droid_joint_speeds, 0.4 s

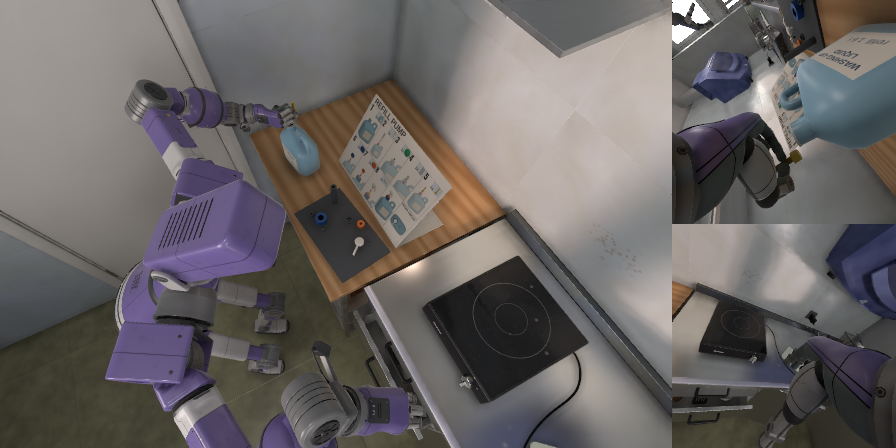R joints 114 51 -35 112 -109 115 -136, 490 -248 1157, 0 0 -100, 100 0 0, 96, tips 15 -12 123, 21 106 124, 4 106 125, -13 107 122. L joints 91 138 -114 103 54 60 -51, 222 631 1008, 77 63 -6, -64 77 -8, 0, tips 18 -35 106, 19 -54 108, 7 -43 69, -10 -41 61. Torso joints 374. Base. Camera 439 -257 1870, -6 46 -88, 100 5 -5

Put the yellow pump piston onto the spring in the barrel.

[0.00, 0.00, 0.00, 0.00, 0.00, 0.00, 0.00, 0.00, 0.000, 0.000, 0.000, 0.000, 0.000, 0.000, 0.000, 0.000, 0.000, 0.000, 0.000, 0.000, 0.06, 0.08, -0.11, 0.07, -0.15, 0.22, -0.12, 1.00, 0.000, 0.000, 0.000, 0.000, 0.000, 0.000, 0.000, 0.000, 0.000, 0.000, 0.000, 0.000, 0.000, 0.000, 0.000, 0.000]
